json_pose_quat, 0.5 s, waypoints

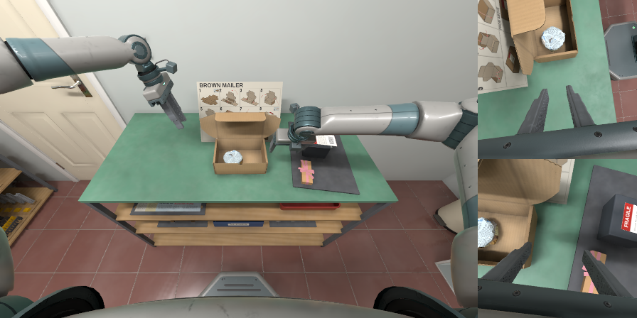R 634 -195 128, 43 -1 -90, -3 -100 0, 103. L 675 227 241, 0 -26 -97, -100 0 0, 36. Base. Head 0 50. Camera 134 0 665, 64 0 -77, 0 -100 0
{"right": {"position": [0.634, -0.195, 0.128], "rotation": [0.001, 0.976, -0.014, 0.218], "gripper": 0.103}, "left": {"position": [0.675, 0.227, 0.241], "rotation": [0.094, 0.702, -0.699, 0.092], "gripper": 0.036}, "base": [0.000, 0.000, 0.000], "head": [0.001, 0.872]}

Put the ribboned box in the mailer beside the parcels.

{"right": {"position": [0.594, -0.307, 0.099], "rotation": [0.018, 0.973, -0.081, 0.216]}, "base": [0.000, -0.001, 0.000]}
